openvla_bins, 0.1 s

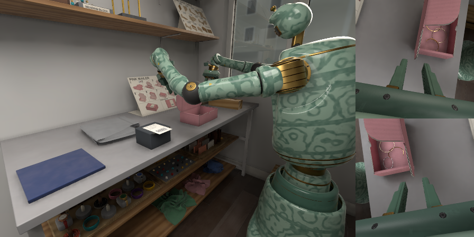R 207 -227 1208, -36 93 -4, -75 -26 60, 30. L -26 -149 949, 30 68 67, 75 27 -61, 30. Base. Camera 338, -2 -95 -30

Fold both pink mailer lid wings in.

124 137 128 130 127 129 70 131 135 134 128 128 128 69 128 128 128
